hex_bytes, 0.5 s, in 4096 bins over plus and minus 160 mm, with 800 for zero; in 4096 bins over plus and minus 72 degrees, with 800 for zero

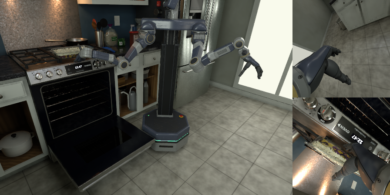R -545 353 1503, -57 -34 75, -21 94 27, 96, tips 15 -9 124, 23 121 117, 4 120 123, -14 118 117, -34 117 93. L 711 420 1172, 0 100 0, -95 0 30, 96, tips 15 12 123, 21 -106 124, 4 -106 125, -13 -107 122, -28 -104 102. Camera 1358, 1 45 89, 100 -2 0

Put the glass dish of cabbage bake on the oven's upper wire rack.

7FE84B930800800800000800800800800800800800800800800800800800800800800800800800800800000800800800800800800800800800800800800800800800
